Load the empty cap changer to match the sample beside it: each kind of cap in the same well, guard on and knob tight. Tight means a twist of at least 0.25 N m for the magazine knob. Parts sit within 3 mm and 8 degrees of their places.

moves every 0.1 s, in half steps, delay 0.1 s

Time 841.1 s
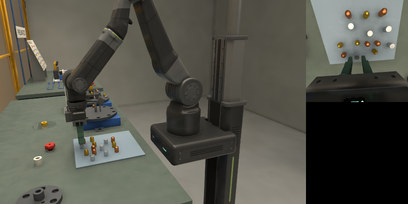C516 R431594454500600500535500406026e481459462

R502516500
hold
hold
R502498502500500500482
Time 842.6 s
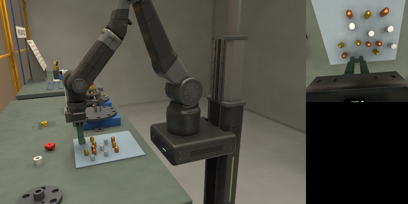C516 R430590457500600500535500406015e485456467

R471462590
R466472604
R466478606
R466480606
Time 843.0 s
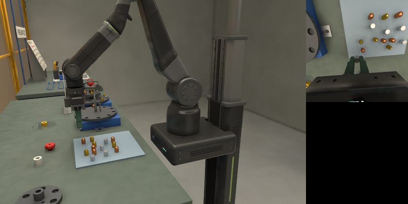C516 R424582476500600499535499406015e485454477

R464482605
R464484605
R466486606
R466488606
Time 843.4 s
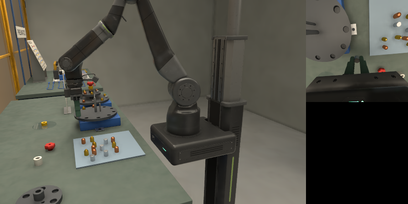C516 R416578498500600499535499406015e480456487

R466490604
R466494598
R471498586
R481508557
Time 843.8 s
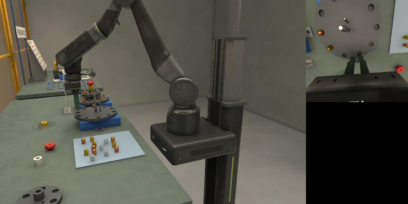C516 R408577520500600499535499406015e474460496

R492516529
R499512508
hold
hold
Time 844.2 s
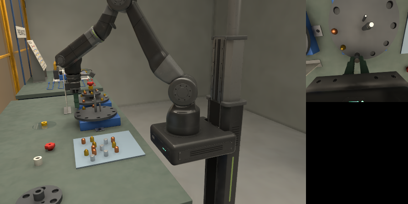C516 R406580526500600500535500406015e472461498

hold
R502498500
hold
R502506500
R502516498
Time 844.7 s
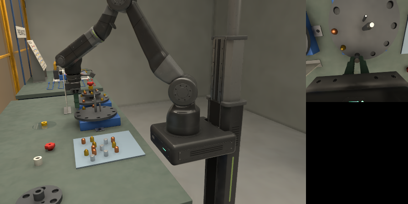C516 R406580526500600500535500406015e471462498

R502522498
R502522498
R504518498
R504514498500500500514
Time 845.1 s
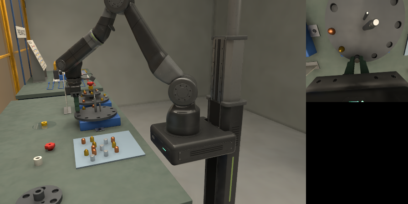C516 R406585526500600500535500406015e469463499

R502508500500500500509
hold
hold
hold
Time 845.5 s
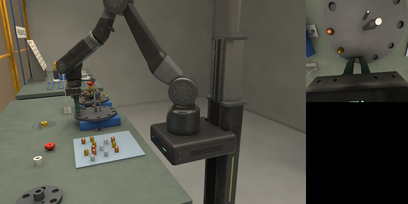C516 R406586526501600500535500406024e468464499

hold
R502496498
R502484498
R504470496
R510462481500500502505
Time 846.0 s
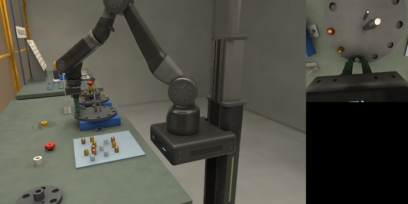C516 R406583526500600500535500406024e470463499

R517466459
R528480430
R537496409
R542506397
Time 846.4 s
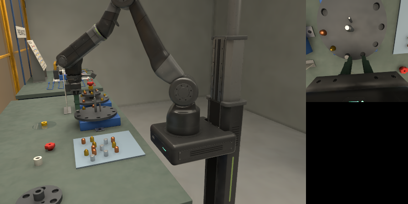C516 R411579512500600500535500406029e476458492

R542510395
R543512393
R542514395
R542516395500500500503
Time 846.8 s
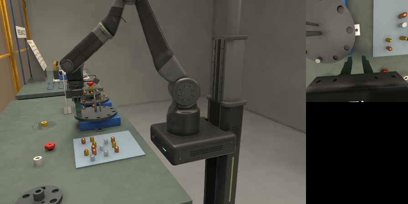C516 R420582490500600500535500406029e482455482

R542518397
R540522401
R535524413498500500494
R525526440
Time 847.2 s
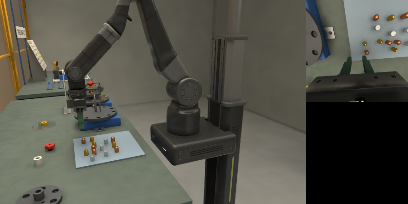C516 R428587469500600501535501406032e485455472

R512526471
R505516490
hold
hold
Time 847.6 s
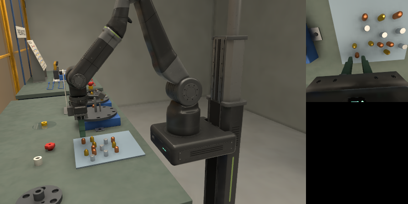C516 R429590465500600500535500406026e483456469

hold
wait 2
R502512500
R502526500
R502532502
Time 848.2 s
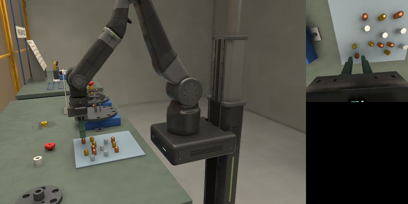C516 R429593465500600500535500406026e481457468

R502528502
R502516500
hold
hold
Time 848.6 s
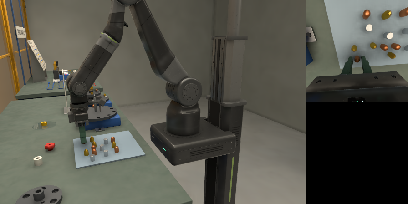C516 R429597465500600500535500406026e478459467

R502498502500500500483
hold
R502500500
hold
hold
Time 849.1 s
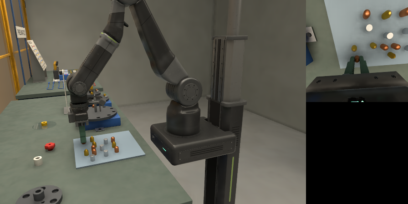C516 R429597465500600500535500406015e478459467

hold
R502496500
R502484500
R500468502
R497448516
R489434533
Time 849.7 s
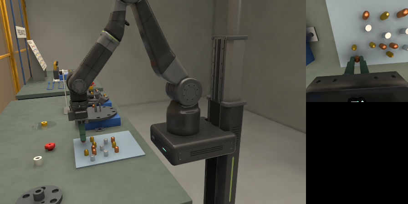C516 R429592465500600500535500406015e482456469

R479438561
R467452586
R462466601
R460474605
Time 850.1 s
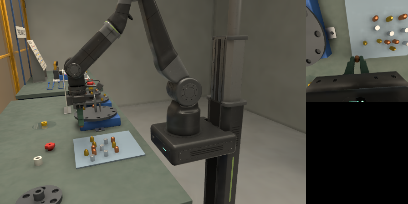C516 R424581480500600499535500406015e486453479

R460480605
R462484605
R464490599
R467498588
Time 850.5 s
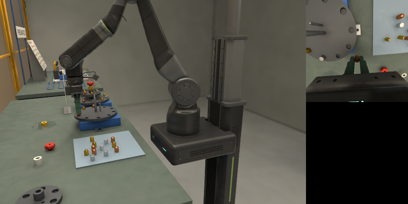C516 R415577502500600499535499406015e481455489

R477508558
R490516529
R499512508
hold
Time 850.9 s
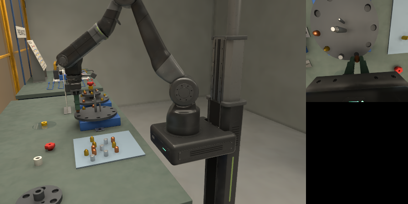C516 R411579513500600500535500406015e476458492

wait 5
R502498498
hold
hold
hold
R504508498
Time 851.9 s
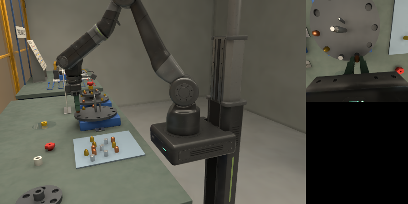C516 R411579513500600500535500406015e476458492

R504518498
R502524500
R502524500
R504520500
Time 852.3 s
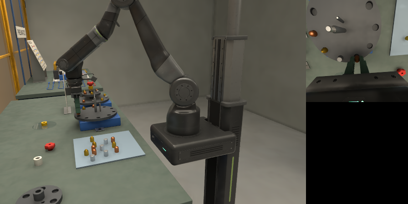C516 R411583513500600500535500406015e473460492

R504514498500500500515
R502506498500500500509
hold
hold
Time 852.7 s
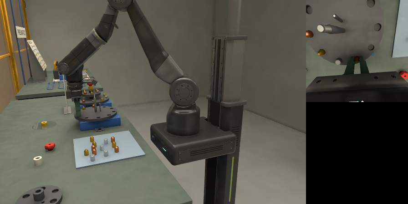C516 R411586513500600500535500406018e472461492

R502496500
R502484500
R504470498
R517464485
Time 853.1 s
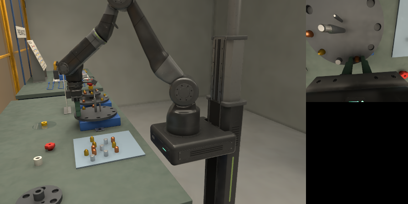C516 R411584513500600500535500406024e474459492

R535466469
R556480446500500500505
R574494432
R582506422
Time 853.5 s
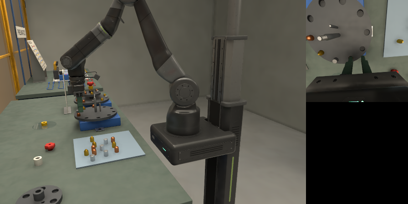C516 R419579505500600500535500406024e484454487

R585510420
R585512420
R582514422
R582516422
